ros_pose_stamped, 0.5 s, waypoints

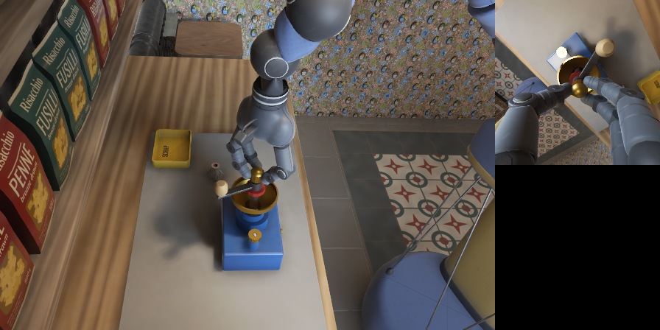R 790 -154 245, 0 -1 -100, 50 -87 1, 13, tips 0 -18 174, 15 19 177, -15 16 176. Camera 1049 344 843, -29 -63 -72, -93 36 7
pose: {position: {x: 0.7897, y: -0.1539, z: 0.2447}, orientation: {x: 0.967, y: 0.256, z: -0.001, w: 0.003}}
gripper: {position: 0.0133}
thumb: {thumb_x: 0.0000, thumb_y: -0.0184, thumb_z: 0.1743}
index: {index_x: 0.0152, index_y: 0.0189, index_z: 0.1768}
middle: {middle_x: -0.0152, middle_y: 0.0158, middle_z: 0.1764}

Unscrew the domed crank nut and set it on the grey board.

pose: {position: {x: 0.7908, y: -0.1538, z: 0.2479}, orientation: {x: 0.923, y: 0.386, z: 0.001, w: -0.001}}
gripper: {position: 0.0000}
thumb: {thumb_x: 0.0000, thumb_y: 0.0173, thumb_z: 0.1534}
index: {index_x: 0.0152, index_y: -0.0120, index_z: 0.1619}
middle: {middle_x: -0.0152, middle_y: -0.0120, middle_z: 0.1625}
